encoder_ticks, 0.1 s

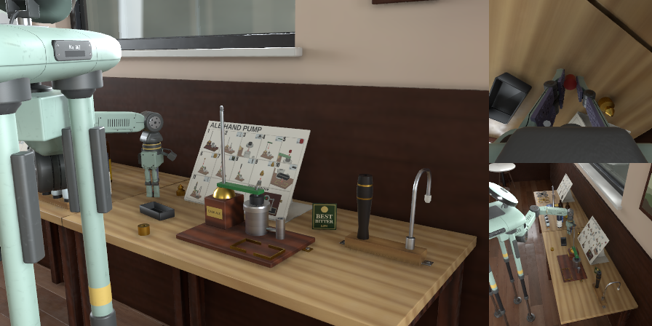R joints -42 98 97 83 81 84 48, 810 2 37, 0 0 -100, 100 2 0, 20. Torso joints 609. Base. Camera -782 -620 522, 96 18 -23, 18 -98 -2
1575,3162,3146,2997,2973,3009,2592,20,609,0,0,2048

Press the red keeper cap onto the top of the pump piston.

1567,3182,3129,3006,2956,3028,2589,10,609,0,0,2048
